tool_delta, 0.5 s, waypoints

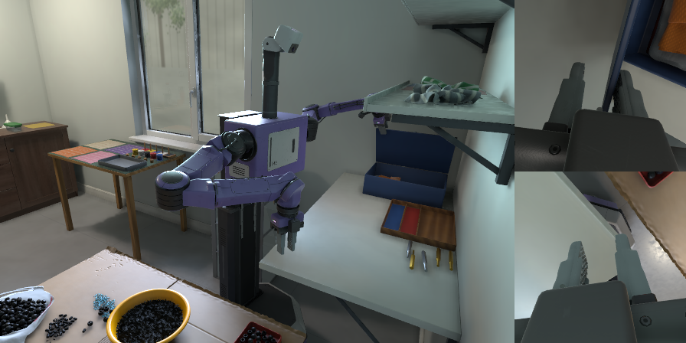R 103 559 865, 0 100 -1, -87 0 -50, 30. L 675 319 1627, 48 74 47, -37 66 -66, 31. Base. Camera 651, 1 33 94, 100 -2 0

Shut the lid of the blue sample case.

R500501500 L508597507507479503505 B500500500
